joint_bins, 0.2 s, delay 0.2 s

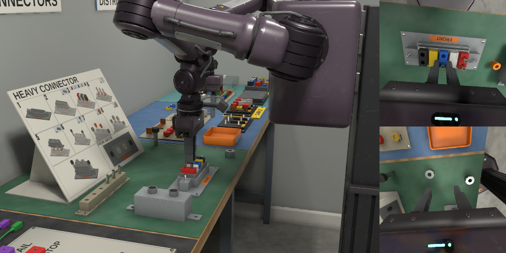R joints 132 56 -130 130 -73 14 -111, 372 -234 132, 0 0 -100, -100 0 0, 47. L joints 105 13 -110 116 -69 6 12, 344 4 66, -1 0 -100, 0 100 0, 14. Torso joints 739. Base. Camera 11 1108 464, 28 -92 -26, -96 -29 0

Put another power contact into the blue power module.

128 128 128 128 128 128 128 110 132 130 132 130 125 133 129 50 128 128 128 128
